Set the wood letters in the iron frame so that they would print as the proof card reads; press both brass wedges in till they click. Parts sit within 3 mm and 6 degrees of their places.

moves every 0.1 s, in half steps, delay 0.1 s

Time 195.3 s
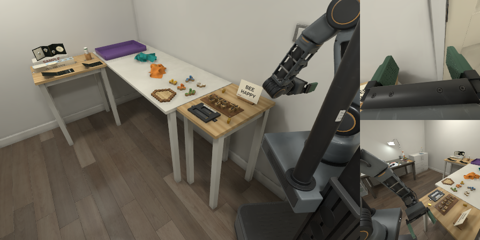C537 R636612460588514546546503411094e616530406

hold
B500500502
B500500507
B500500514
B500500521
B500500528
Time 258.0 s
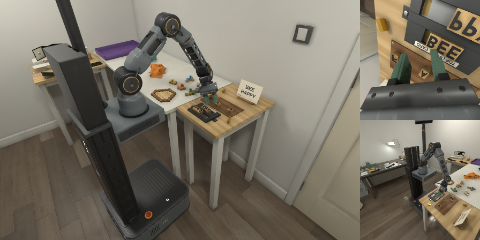C537 R540664507525587458409536522040e483554502

R538500528456424530500
R536504530458428532500
R534506530460434530500
R528508526468448526500
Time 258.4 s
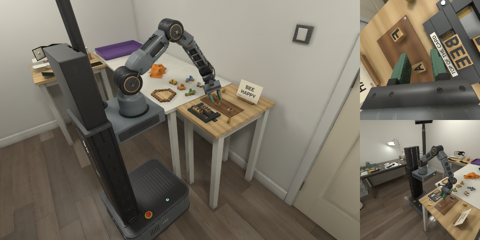C537 R548665513531579447407512464040e486562508

R522508520476466518500
R512506512486482510500
R504502506494492504500
hold
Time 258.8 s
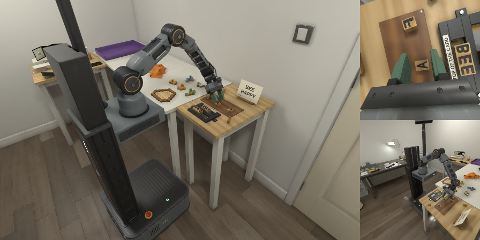C537 R551666516533575443414499448040e488566511

hold
hold
R500512500502500500500
R500522500504500500500
R500526498
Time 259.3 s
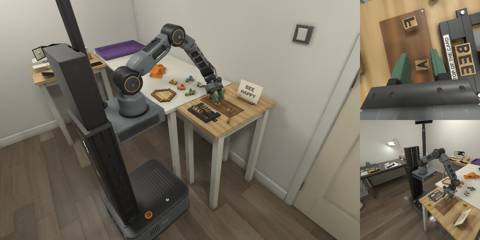C537 R551668516533576444415499448040e488567511

R500522498500500500460
R500516500
R500510502
hold
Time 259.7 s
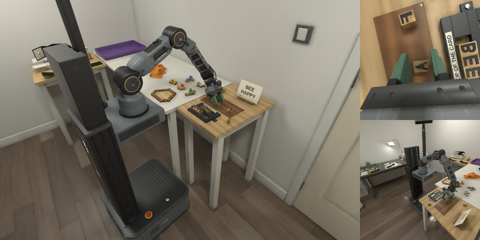C537 R551672516533576444414499448040e489570512

R500502500
hold
hold
hold
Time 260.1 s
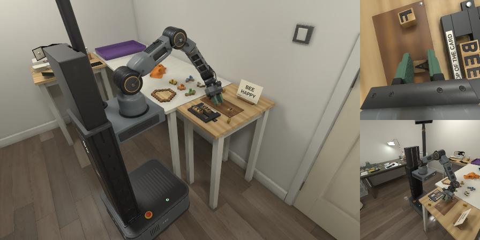C537 R551672516533576444414499448029e489570512

hold
R500476500
R494454494
R468452470500498500500
R440468444500496500500
